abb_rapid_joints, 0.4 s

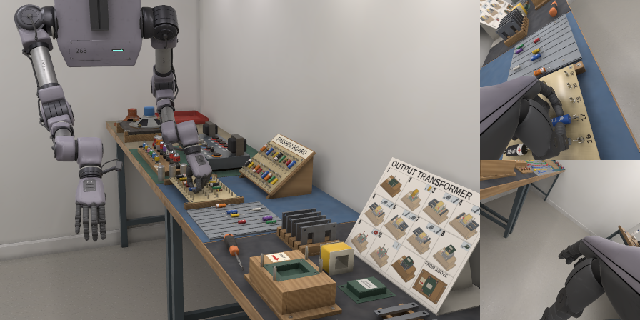R joints 26 -12 61 164 51 -172, 621 -38 901, 0 -1 -100, 100 0 0, 96, tips 15 -12 123, 26 105 124, 5 106 125, -16 106 122, -40 102 103. L joints -47 3 115 -12 -48 35, 152 306 830, -20 -11 -97, -88 -42 23, 2, tips 15 -34 108, 22 -56 109, 5 -45 62, -12 -42 56, -28 -39 51. Torso joints 606. Base. Camera 2176 -24 1516, -94 23 -27, 24 97 1
T_ROB_R: MoveAbsJ [26.4,-12.2,61.2,163.8,51.4,-172.4], vmax, fine, tool0;
T_ROB_R: g_MoveTo 96.0;
T_ROB_R: Set_thumb [15.0,-12.1,123.1];
T_ROB_R: Set_index [25.9,105.4,124.4];
T_ROB_R: Set_middle [5.0,106.3,125.3];
T_ROB_R: Set_ring [-16.1,106.2,121.7];
T_ROB_R: Set_little [-39.7,102.0,103.2];
T_ROB_L: MoveAbsJ [-46.7,3.0,115.2,-11.5,-47.6,35.0], vmax, fine, tool0;
T_ROB_L: g_MoveTo 1.5;
T_ROB_L: Set_thumb [14.9,-33.8,107.7];
T_ROB_L: Set_index [21.7,-56.1,109.1];
T_ROB_L: Set_middle [5.0,-44.6,62.5];
T_ROB_L: Set_ring [-11.7,-42.3,56.4];
T_ROB_L: Set_little [-27.6,-39.5,50.8];
Set_torso [606.3];
Set_base [0.0,0.0,0.0];

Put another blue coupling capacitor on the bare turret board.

T_ROB_L: MoveAbsJ [-46.6,3.0,114.6,-11.6,-47.3,35.1], vmax, fine, tool0;
T_ROB_L: g_MoveTo 0.0;
T_ROB_L: Set_thumb [16.0,-39.3,105.5];
T_ROB_L: Set_index [20.7,-50.3,105.9];
T_ROB_L: Set_middle [5.0,-44.6,62.4];
T_ROB_L: Set_ring [-11.6,-42.4,56.3];
T_ROB_L: Set_little [-27.3,-39.2,51.6];
Set_base [-0.2,0.0,0.0];
